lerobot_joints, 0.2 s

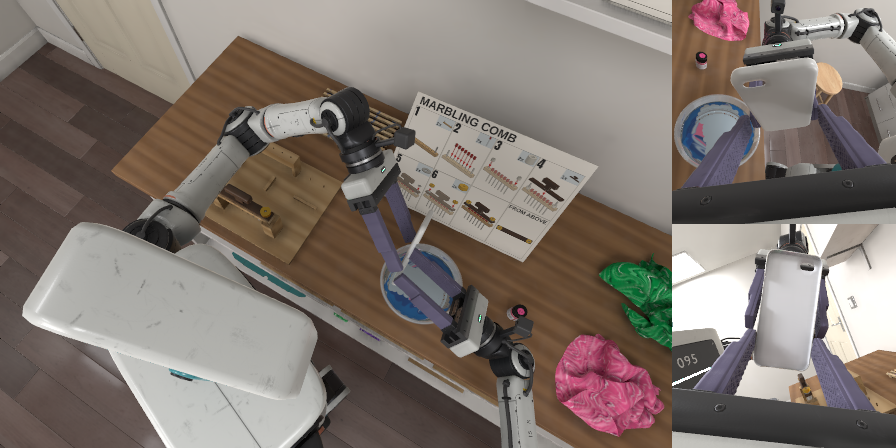R joints 66 64 -78 107 11 62 -76, 382 -85 301, -16 94 30, 81 30 -50, 69. L joints 82 24 -46 101 -71 84 -157, 388 -55 328, -12 -75 -65, -81 -30 50, 82. Torso joints 297. Base. Camera 145 -154 993, 26 29 -92, 75 -66 0
{"right_j1.pos": 65.9, "right_j2.pos": 64.4, "right_j3.pos": -78.3, "right_j4.pos": 106.9, "right_j5.pos": 11.1, "right_j6.pos": 61.8, "right_j7.pos": -76.5, "right_grip.pos": 54, "left_j1.pos": 82.4, "left_j2.pos": 23.5, "left_j3.pos": -46.1, "left_j4.pos": 100.8, "left_j5.pos": -71.4, "left_j6.pos": 84.5, "left_j7.pos": -157.3, "left_grip.pos": 64, "t1.pos": 297.3, "forward.pos": 0.0, "left.pos": 0.0, "turn_left.pos": 0.0}

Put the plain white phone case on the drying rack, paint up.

{"right_j1.pos": 65.9, "right_j2.pos": 64.4, "right_j3.pos": -78.3, "right_j4.pos": 106.8, "right_j5.pos": 11.1, "right_j6.pos": 61.9, "right_j7.pos": -76.5, "right_grip.pos": 52, "left_j1.pos": 82.4, "left_j2.pos": 23.5, "left_j3.pos": -46.1, "left_j4.pos": 100.8, "left_j5.pos": -71.4, "left_j6.pos": 84.5, "left_j7.pos": -157.3, "left_grip.pos": 63, "t1.pos": 297.3, "forward.pos": 0.0, "left.pos": 0.0, "turn_left.pos": 0.0}
